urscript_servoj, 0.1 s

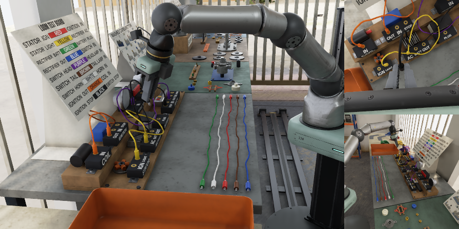R joints -7 50 -47 44 18 83 52, 703 -187 207, 9 -34 -94, -97 -26 0, 10. Torso joints 424. Base. Camera 1241 560 527, -59 -71 -39, -75 65 -5
servoj([-0.1272, 0.8729, -0.8225, 0.7697, 0.3176, 1.4432, 0.9043])
rq_move(231)
set_torso([0.424])
set_base([0.000, 0.000, 0.0000])

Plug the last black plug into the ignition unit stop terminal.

servoj([-0.1328, 0.8352, -0.8242, 0.8724, 0.2734, 1.2732, 0.7546])
rq_move(254)
set_base([0.000, 0.000, -0.0002])
